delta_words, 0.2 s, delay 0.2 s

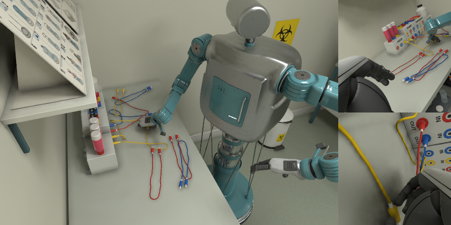R -125 976 1044, 5 85 53, -100 0 10, 12, tips 18 28 106, 17 66 107, 6 44 74. L 361 727 539, -9 92 37, 98 15 -14, 96, tips 15 12 123, 21 -106 124, 4 -106 125. Base. Camera 978, 0 64 77, 100 0 0

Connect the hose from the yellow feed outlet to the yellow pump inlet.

R down 3 near 1 tipaway 0 close 5t501505500i501495500m500500500 L right 0 B500500500
